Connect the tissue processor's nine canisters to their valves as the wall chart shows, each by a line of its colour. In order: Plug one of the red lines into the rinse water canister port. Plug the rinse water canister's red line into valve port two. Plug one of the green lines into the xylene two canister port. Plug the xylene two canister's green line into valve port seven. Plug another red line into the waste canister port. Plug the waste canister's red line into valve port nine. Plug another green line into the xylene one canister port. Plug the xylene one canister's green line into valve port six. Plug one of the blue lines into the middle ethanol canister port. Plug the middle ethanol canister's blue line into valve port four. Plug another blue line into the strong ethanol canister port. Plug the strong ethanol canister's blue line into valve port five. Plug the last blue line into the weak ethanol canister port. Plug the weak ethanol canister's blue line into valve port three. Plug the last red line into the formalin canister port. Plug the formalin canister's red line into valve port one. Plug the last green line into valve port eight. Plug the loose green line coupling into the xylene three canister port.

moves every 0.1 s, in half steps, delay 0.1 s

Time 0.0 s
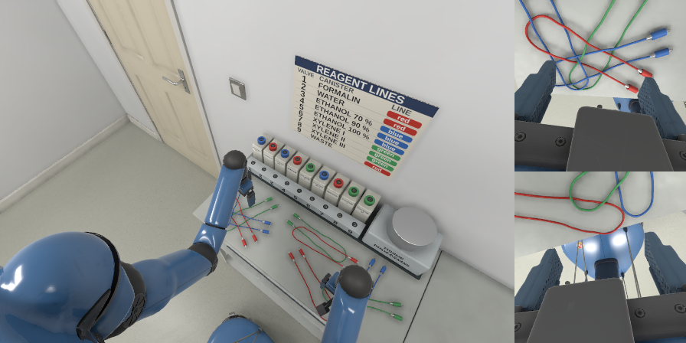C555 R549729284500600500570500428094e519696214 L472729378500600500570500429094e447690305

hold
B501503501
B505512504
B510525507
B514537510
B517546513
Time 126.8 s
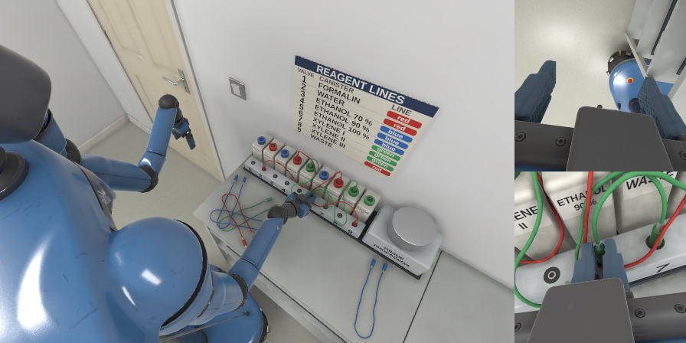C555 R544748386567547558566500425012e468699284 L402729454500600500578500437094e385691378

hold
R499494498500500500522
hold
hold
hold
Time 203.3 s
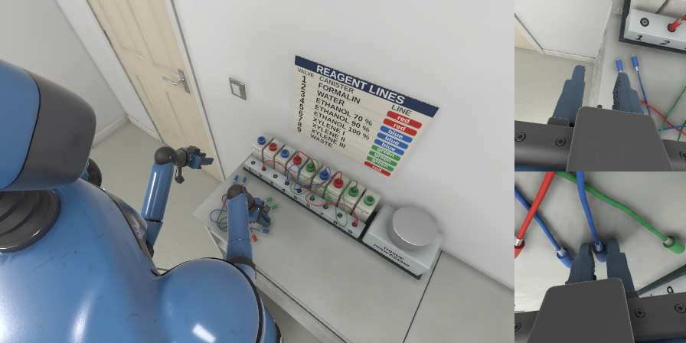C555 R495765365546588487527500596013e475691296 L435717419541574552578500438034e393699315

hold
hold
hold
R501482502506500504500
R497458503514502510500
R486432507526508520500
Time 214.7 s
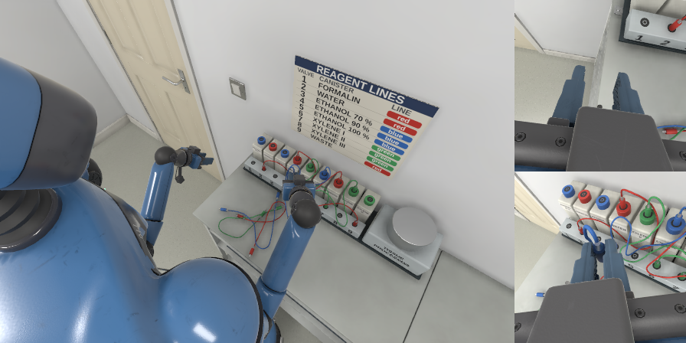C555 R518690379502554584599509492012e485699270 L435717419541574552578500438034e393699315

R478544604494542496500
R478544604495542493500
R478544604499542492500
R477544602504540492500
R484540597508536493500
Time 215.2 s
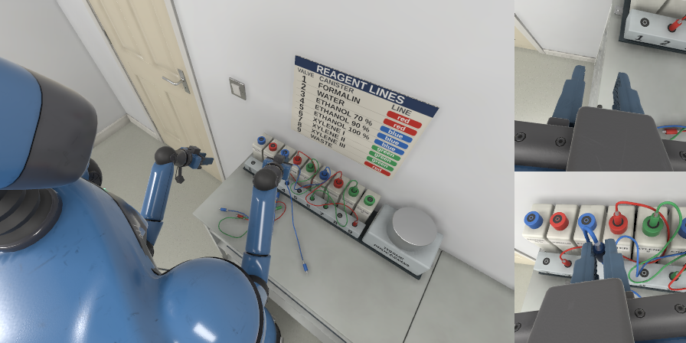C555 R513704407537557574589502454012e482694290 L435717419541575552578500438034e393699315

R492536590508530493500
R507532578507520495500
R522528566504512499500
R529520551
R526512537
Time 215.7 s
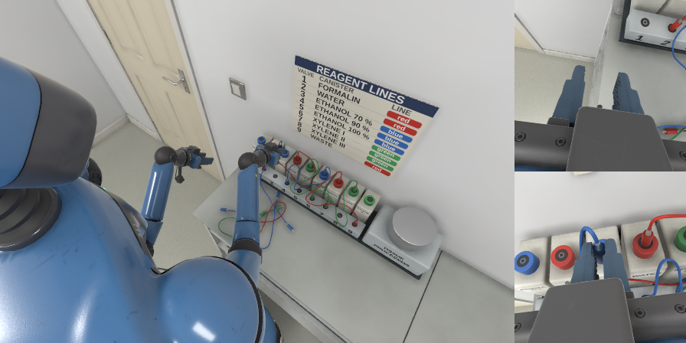C555 R515714428554551566578499437012e481683310 L435717419541574552578500438034e393699315

R516504520
hold
hold
hold
hold
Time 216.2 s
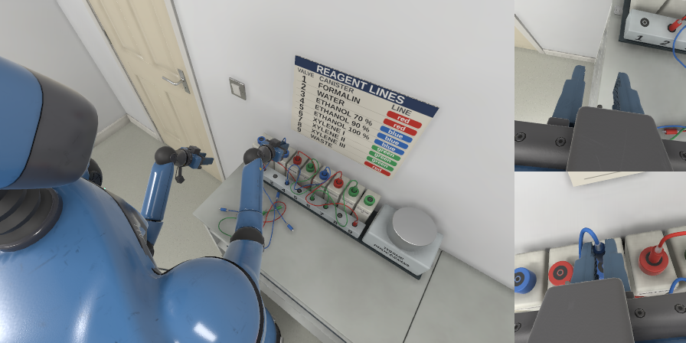C555 R517715431554552567578500437012e482681312 L435717419541574552578500438034e393699315

hold
R501500502
hold
hold
R500498500
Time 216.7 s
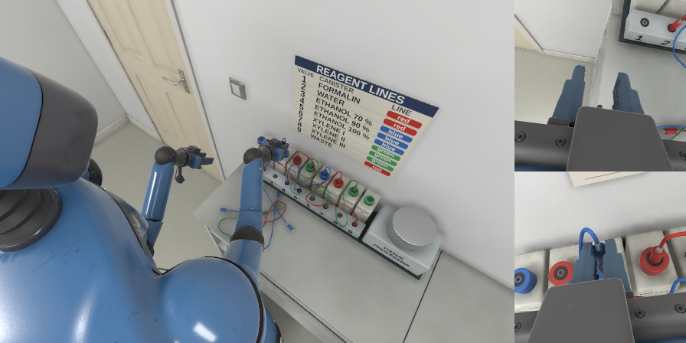C555 R517715432554551567578500437012e482681313 L435717419541574552578500438034e393699315

hold
hold
hold
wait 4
R499510498
R499522498
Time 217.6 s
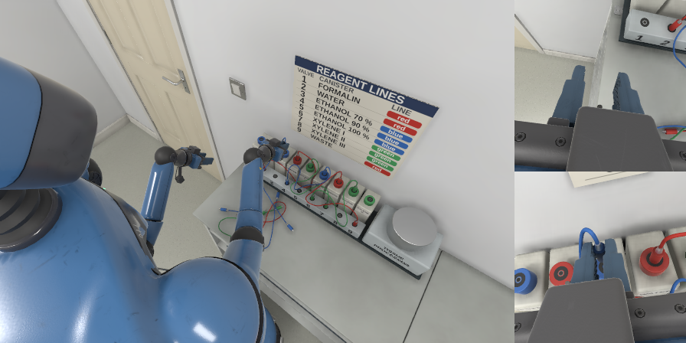C555 R517715432554551567578500437012e482681313 L435717419541574552578500438034e393699315

R500524500
R500518500
R500516500
R499518498
R499520498498500501500
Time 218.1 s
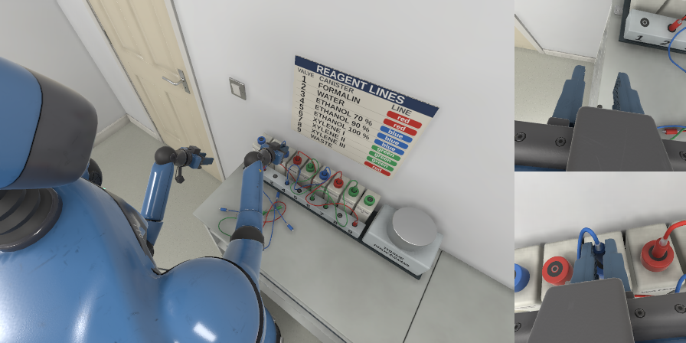C555 R517721431554551567578500437012e482680313 L435717419541574552578500438034e393699315

R500532500495500504500
R500546500493500505500
R499558498492500507500
R499558498490500508500
R499550498
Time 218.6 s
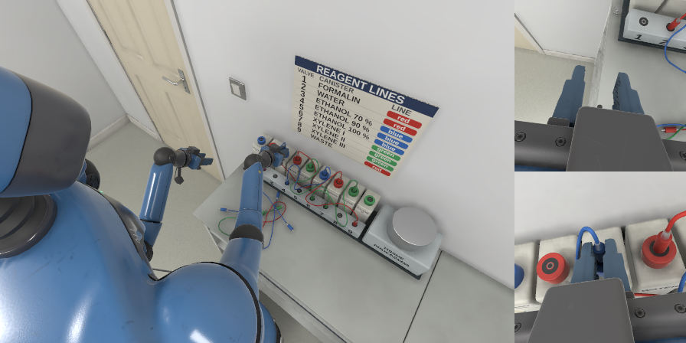C555 R517723431554550567578500437012e482679315 L435716418542574553578500438034e393699315

R499534498491498505500
R499518498494498502500
R500504500498500501500
R500494500500500500500
R500492500
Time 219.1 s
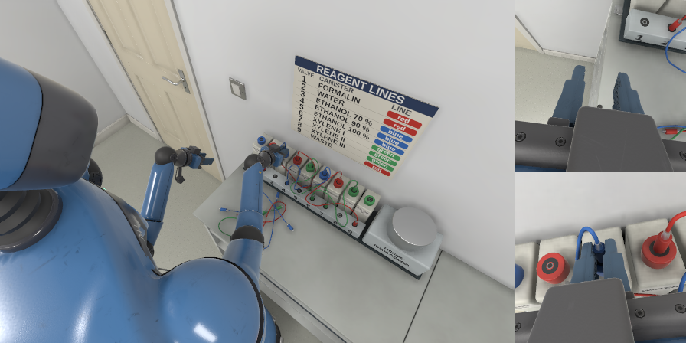C555 R517723431554551567578500437012e482681313 L435717419541575552578500438034e393699315

hold
R498492501
hold
R498492501502500499522
hold
hold
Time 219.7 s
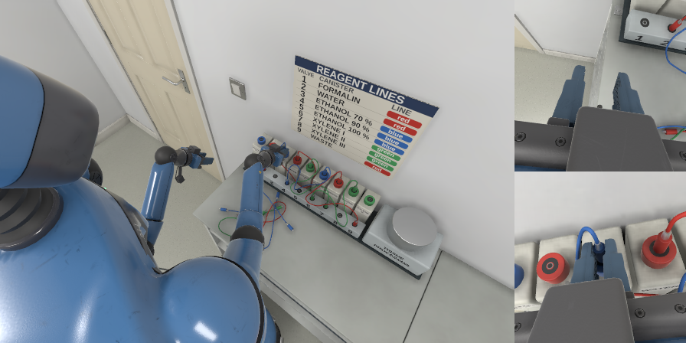C555 R517723431554551567578500437012e482680313 L435717419541575552578500438034e393699315

hold
hold
hold
R499504496
R488500483
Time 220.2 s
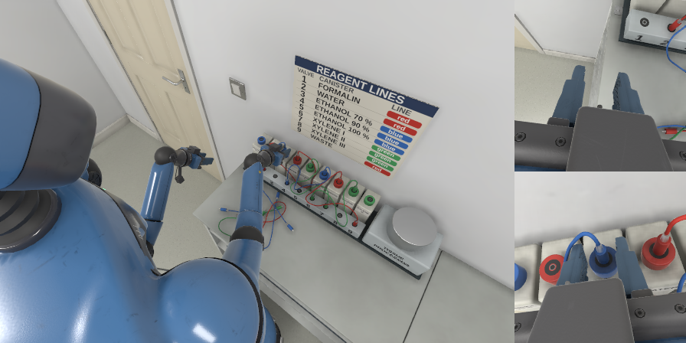C555 R517722431554550567578500437034e482680313 L435717419541574552578500438034e393699315

R473494467
R457488447
R444486429497500499500
R443492414488496496500
R454500408474492492504
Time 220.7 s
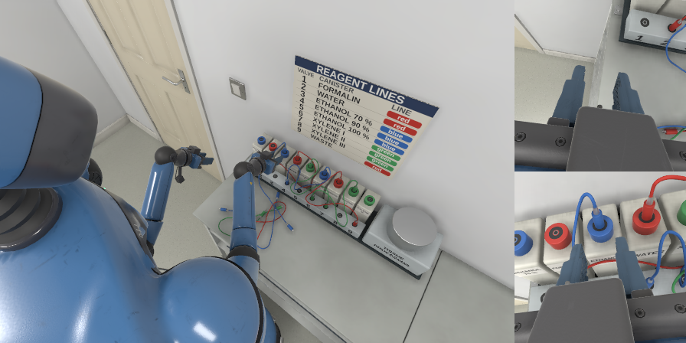C555 R505720416554552566579497438034e477691297 L435717419541574552578500438034e393699315

R483518417456488490500
R508534429440482488506
R522540439432476489500
R528542441430474494503
R528540441431472497500
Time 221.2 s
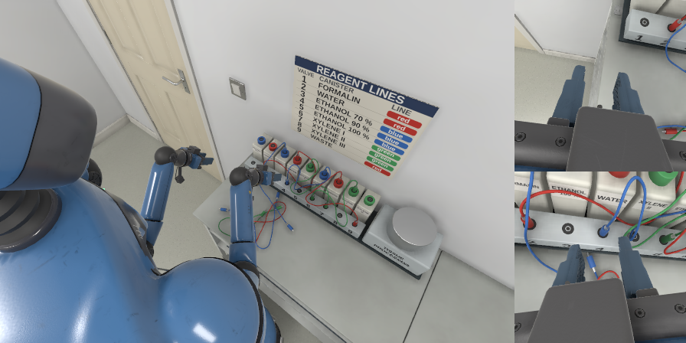C555 R506728396550577541586463465043e478693293 L435717419541574552578500438034e393699315

R528540441434468499503
R526540442435466502500
R525538440436466504500
R526536442437466508500
R526538442436466512505
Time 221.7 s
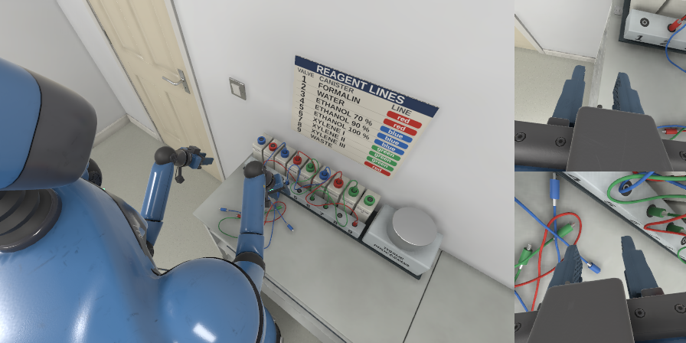C555 R514739380540592502590460520046e483690299 L435717419541574552578500438034e393699315

R524538442438464516500
R523540441443466519500
R517544441452472520500
R511546443462478518500
R506538453476484511500
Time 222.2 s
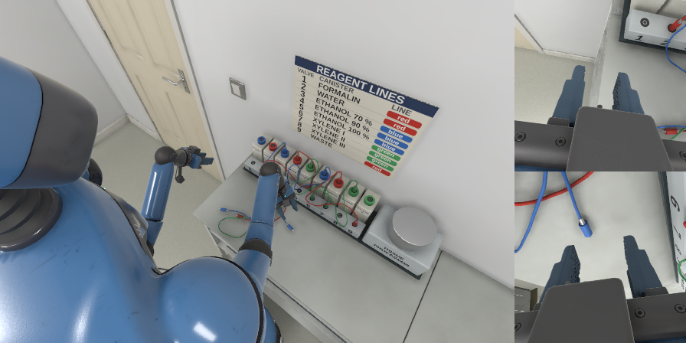C555 R519750364529590467582495557051e488685306 L435717419541575552578500438034e393699315

R501528468487492505500
R498516484
hold
R500500500
hold
R500502500501500502483
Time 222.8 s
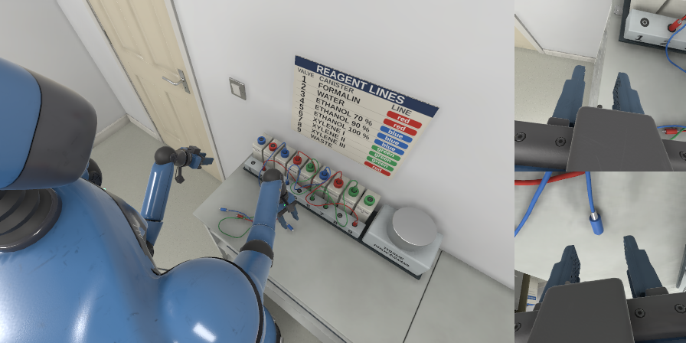C555 R519754359529588462580500560051e488686305 L435717419541574552578500438034e393699315

R499516498
R501532497
R501534497
R500532500
R500528500
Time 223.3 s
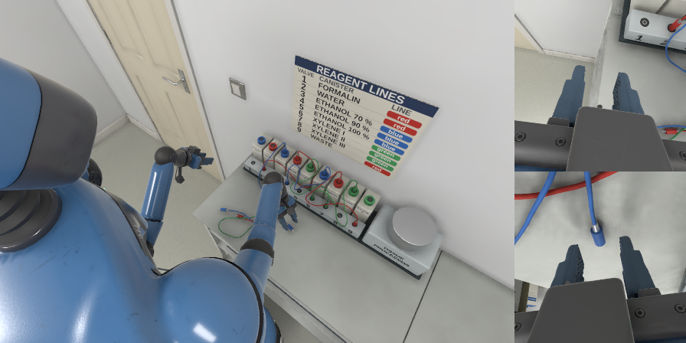C555 R519760359528588462580500560036e488685306 L435717419541574552578500438034e393699315

R500522500
R500512500
R497504499500498500500
hold
R499502498500500500466
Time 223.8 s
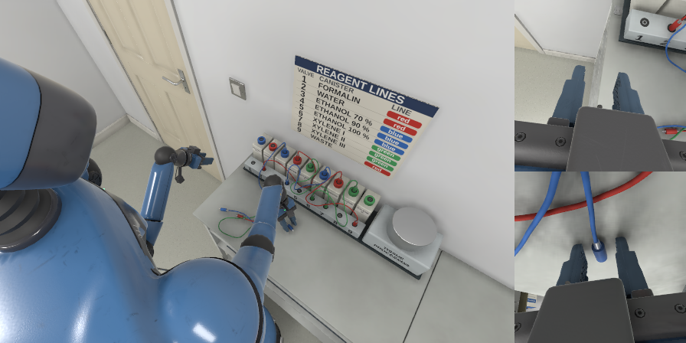C555 R519765359528588463579500561034e489684308 L435717419541574552578500438034e393699315

hold
hold
hold
R500502500
hold
hold
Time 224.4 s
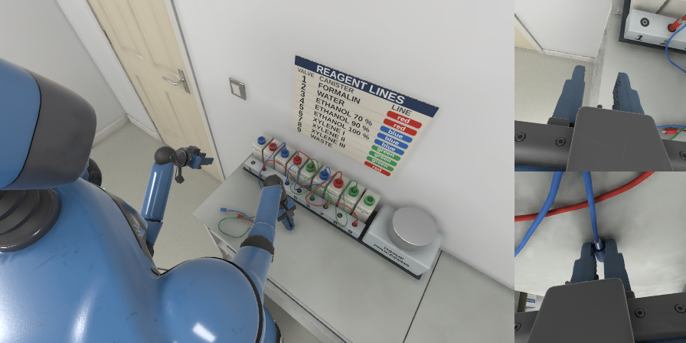C555 R519765359528588463580500561013e489684308 L435717419541574552578500438034e393699315

hold
R500484500504502499500
R500462500511506494500
R501438502520510491500
R501420502527516486500
R499416504539524484500
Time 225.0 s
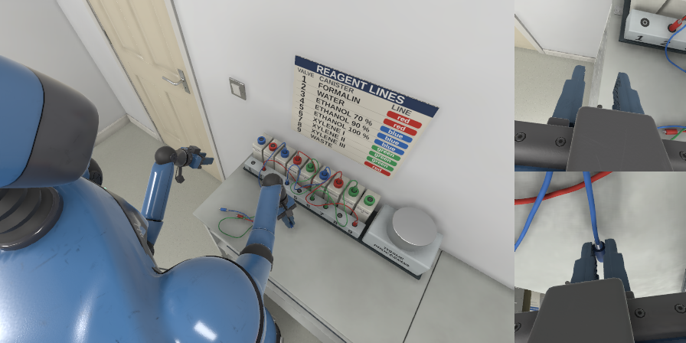C555 R519757360530590469582492557012e487689300 L435717420541575552578500438034e393699315

R498418507551532482500
R498422511559534481500
R498426513560536483500
R501432515562536488500
R502438516565534491500
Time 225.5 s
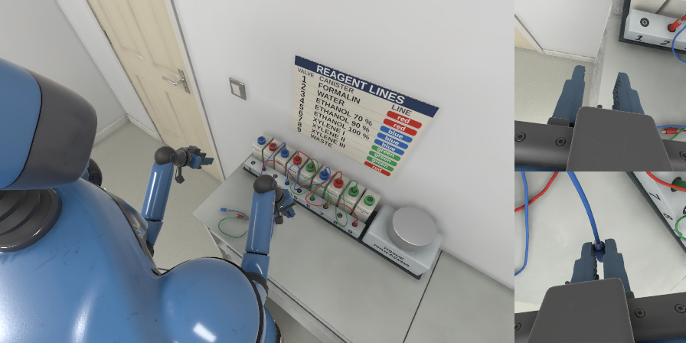C555 R519733362542590507589457514012e482697279 L435717419541574552578500438034e393699315

R501450521566532493500
R501464527565530498500
R505484537566530501500
R506504545568528505500
R507530555569524507500
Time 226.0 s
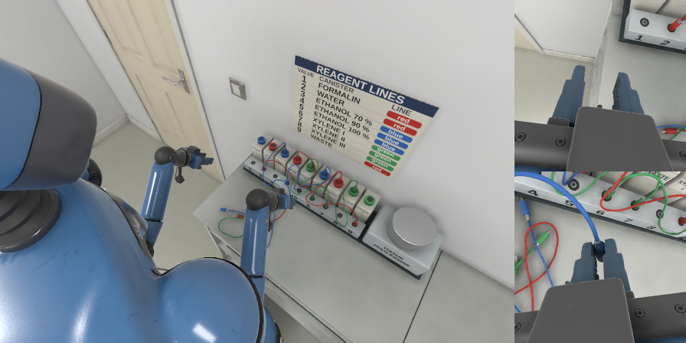C555 R520724370552573544585464461012e480699266 L435717419541574552578500438034e393699315

R511554564567520510500
R515558565557514509500
R523552562543510508500
R530540559525506506500
R538532557512502504500
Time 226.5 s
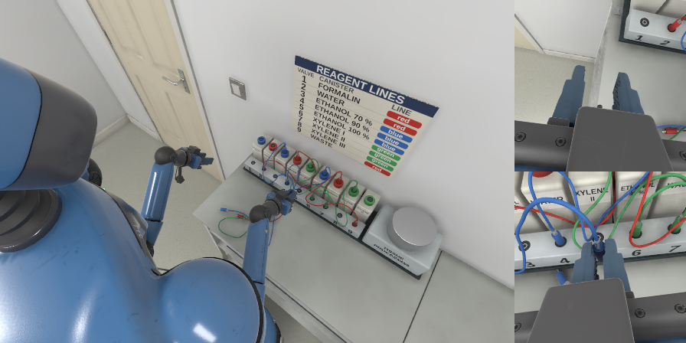C555 R524737387556548567578497438012e481699270 L435717419541574552578500438034e393699315

R537522548
R530516536
R518508519
R508502505
hold
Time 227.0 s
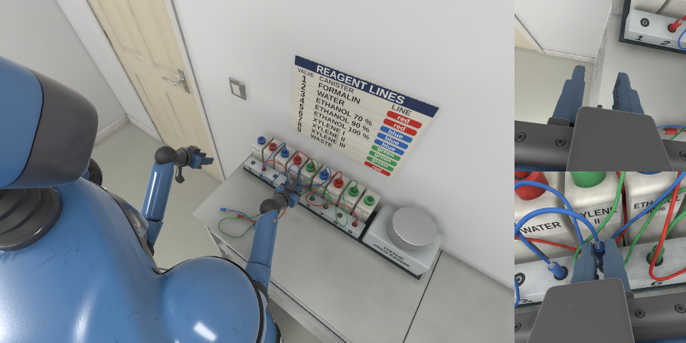C555 R531741396556547569578500437012e483697279 L435717419541575552578500438034e393699315

hold
hold
R497510499
R497522499
R497522499
